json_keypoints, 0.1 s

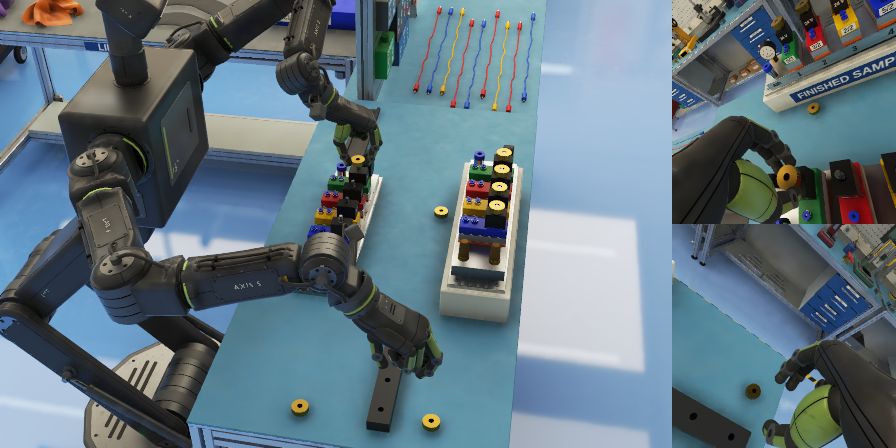R 598 -454 133, 1 0 -100, 100 -1 1, 41, tips 15 19 124, 24 74 125, 6 75 125, -10 40 66, -22 39 59. L 429 79 123, 1 -1 -100, -92 -38 -1, 19, tips 15 -29 124, 23 -63 125, 6 -62 125, -10 -43 56, -22 -41 51. Base. Camera 722 -1368 1122, -18 77 -62, 98 21 -3
{"right": {"points": [597.1, -453.9, 252.7, 567.4, -453.4, 132.5, 628.2, -453.7, 132.9], "thumb": [14.8, 18.6, 123.9], "index": [23.6, 74.3, 125.1], "middle": [5.8, 74.7, 125.1], "ring": [-9.9, 39.7, 66.1], "little": [-21.6, 38.7, 59.2]}, "left": {"points": [428.4, 79.8, 242.7, 411.4, 71.9, 122.6, 447.3, 86.6, 122.8], "thumb": [14.8, -28.9, 124.0], "index": [23.4, -63.2, 125.2], "middle": [5.7, -62.3, 125.2], "ring": [-10.0, -43.5, 55.8], "little": [-21.8, -41.4, 51.2]}, "base": [0.0, 0.0, 0.000]}

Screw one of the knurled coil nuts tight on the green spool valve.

{"right": {"points": [596.8, -453.9, 252.9, 567.3, -453.4, 132.7, 627.8, -453.7, 133.1], "thumb": [14.9, 18.8, 123.9], "index": [23.6, 73.7, 125.1], "middle": [5.6, 74.4, 125.0], "ring": [-10.0, 39.7, 66.1], "little": [-21.4, 38.6, 59.2]}, "left": {"points": [428.0, 80.3, 237.9, 418.1, 75.2, 117.8, 439.9, 84.2, 118.0], "thumb": [16.1, -41.5, 120.2], "index": [22.5, -57.1, 123.6], "middle": [6.3, -56.2, 123.3], "ring": [-10.2, -43.7, 55.6], "little": [-21.1, -40.6, 52.0]}}
